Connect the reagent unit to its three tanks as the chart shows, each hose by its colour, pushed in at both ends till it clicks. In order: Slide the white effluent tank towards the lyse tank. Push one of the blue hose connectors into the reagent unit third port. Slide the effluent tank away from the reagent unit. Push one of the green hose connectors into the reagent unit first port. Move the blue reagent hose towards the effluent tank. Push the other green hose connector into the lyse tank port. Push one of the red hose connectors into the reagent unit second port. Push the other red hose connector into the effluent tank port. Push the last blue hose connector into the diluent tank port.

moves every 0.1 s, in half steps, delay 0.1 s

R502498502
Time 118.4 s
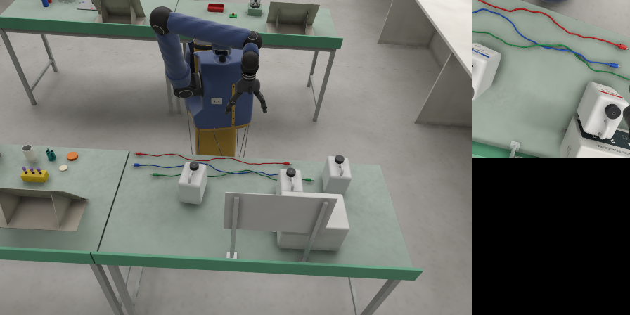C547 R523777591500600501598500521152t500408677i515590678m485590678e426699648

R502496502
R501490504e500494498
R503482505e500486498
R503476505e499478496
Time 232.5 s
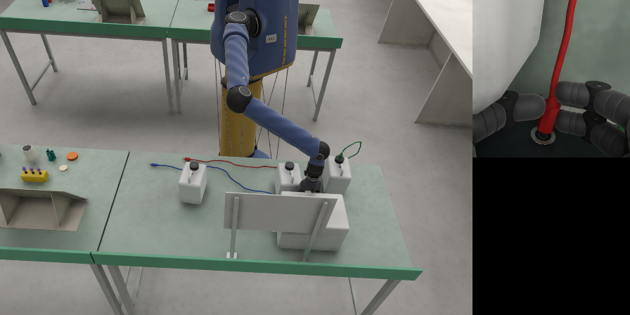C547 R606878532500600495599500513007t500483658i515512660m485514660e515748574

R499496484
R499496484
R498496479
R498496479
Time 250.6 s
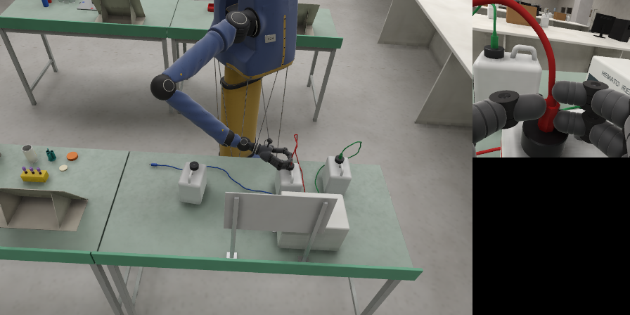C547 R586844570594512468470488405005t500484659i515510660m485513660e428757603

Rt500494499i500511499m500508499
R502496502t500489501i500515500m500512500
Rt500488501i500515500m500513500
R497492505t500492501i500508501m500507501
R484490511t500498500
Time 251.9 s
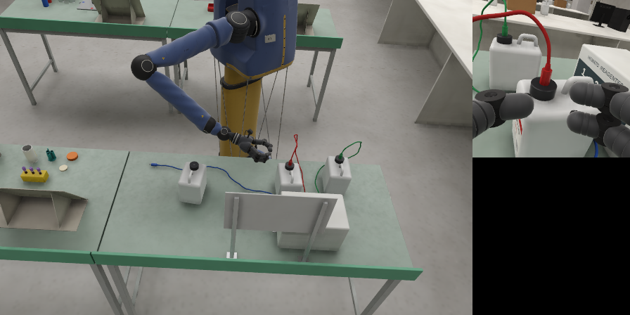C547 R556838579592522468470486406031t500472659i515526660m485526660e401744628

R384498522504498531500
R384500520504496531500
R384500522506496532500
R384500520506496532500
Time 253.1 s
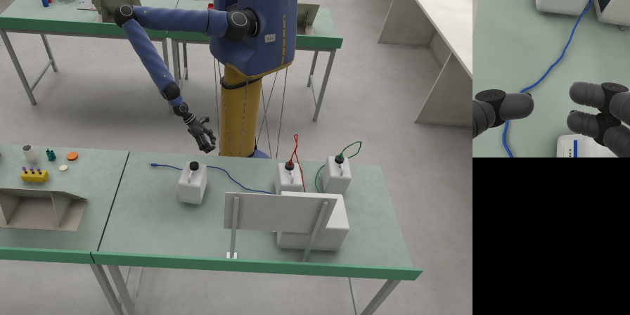C547 R482841590561576477488480403031t500472659i515526660m485526660e377710683

R387504516508496532500
R384504518507496534500
R386504518507494534500
R384504518510494533500e511466494
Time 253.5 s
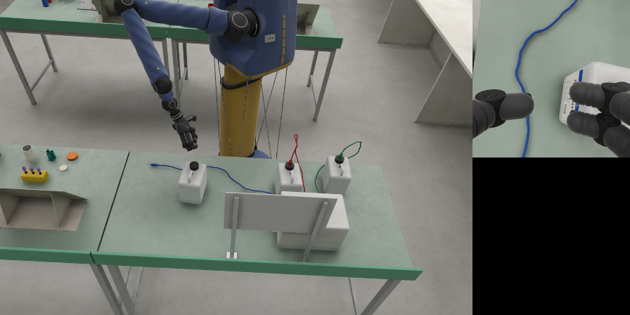C547 R458842593543588482494482402031t500472659i515526660m485526660e378700687

R387506516510494533500
R387508516510494533500
R387508516510494533500
R389510517510494533500
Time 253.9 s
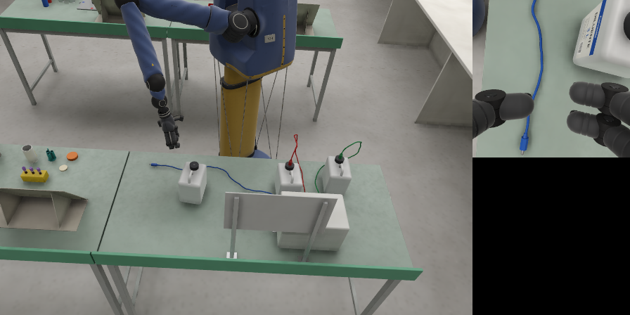C547 R433844597523597489502488401031t500472659i515526660m485526660e381692687

R389514517510496533500
R391526517510496533500
R395536516510494531500e507510453
R414550513507496526500
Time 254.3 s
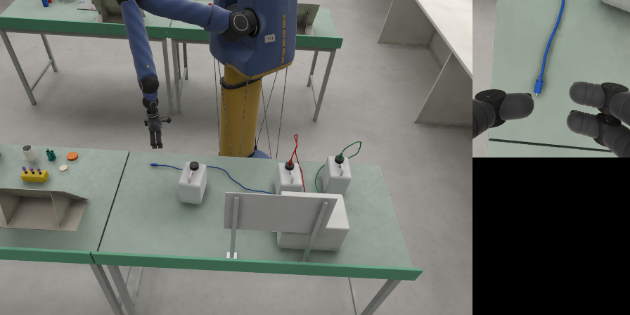C547 R406848601500600496508496400031t500472659i515526660m485526660e384687680

R441560509504498519500
R468556506504498511500
R487546504503498507500
R498524502
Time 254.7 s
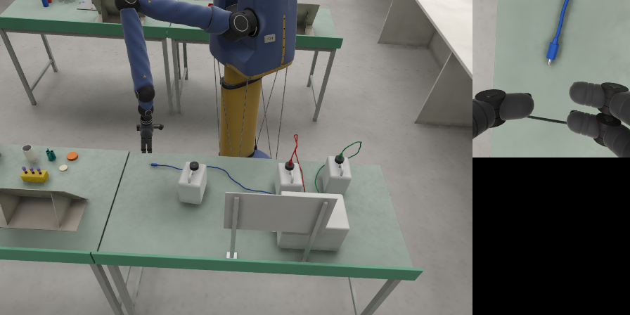C547 R394860602490600500511501401031t500472659i515526660m485526660e384692673

hold
hold
R510510502
R520526502500502500500
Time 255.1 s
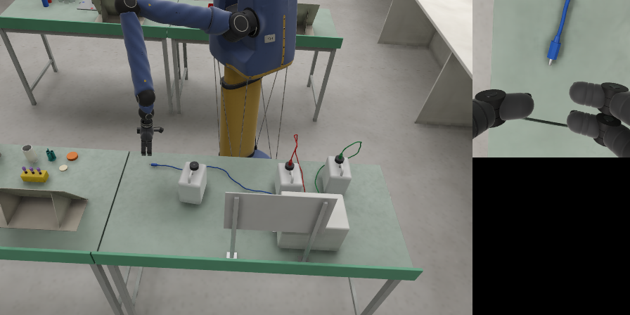C547 R394862602489599500511501401031t500472659i515526660m485526660e384693672

R528544502500504500500
R531558500500508502500
R527566499500508502500
R522570500
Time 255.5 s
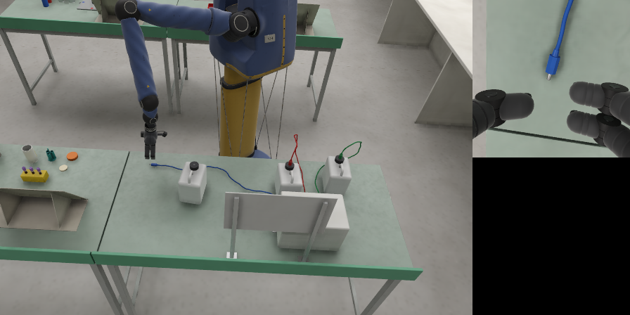C547 R399870602489599501508502400031t500472659i515526660m485526660e385699666

R516570503498504500500
R511568504
R505556503
R504546503
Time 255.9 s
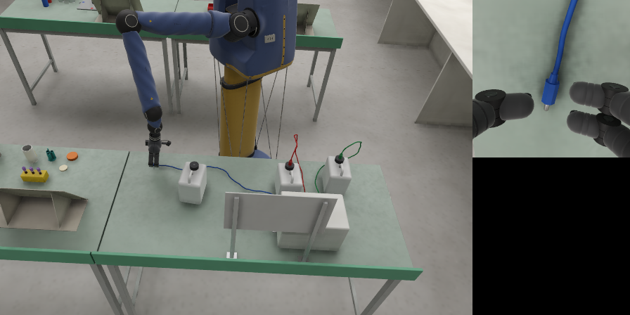C547 R402886602489599501505501400031t500472659i515526660m485526660e386708657

R502530500
R502522502
R500512502
R502508502
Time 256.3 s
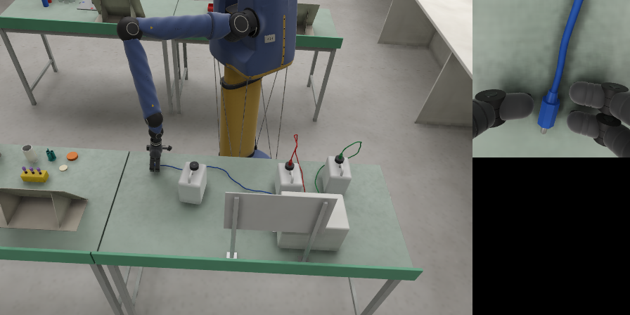C547 R402894602489599501505501400031t500472659i515525660m485526660e387713652

hold
Ri500501502
Ri500502503
hold
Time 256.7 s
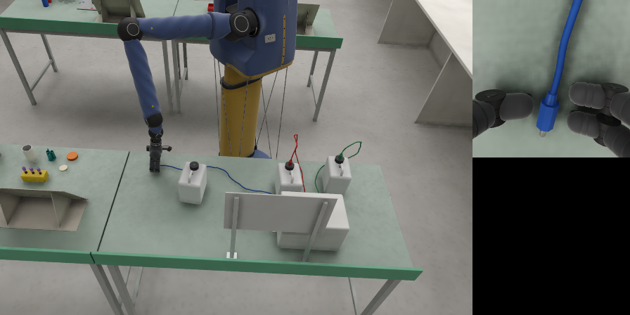C547 R402894602489599500504500400030t500473658i515525658m485526660e387714652

Rt500504501i500498503m500496500
Rt500505500i500497502m500495500
R501504504502500502500m500495500
Rt500503500i500496502m500495500
Rt500502500i500497502m500495500
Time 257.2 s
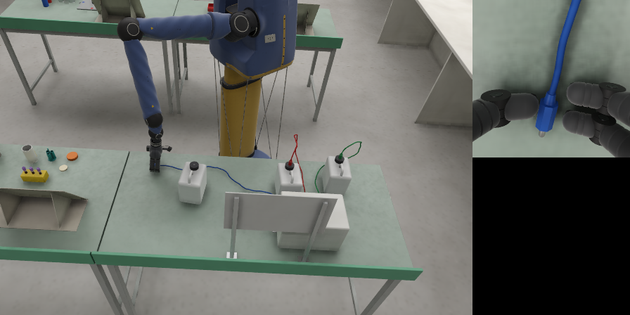C547 R402895602489599500504500400022t500477658i515523658m485521660e387714652

Rt500503500i500497502m500495500
Rt500503500i500497502m500495500
Ri500497502m500495500
Rt500500501i500497502m500498500
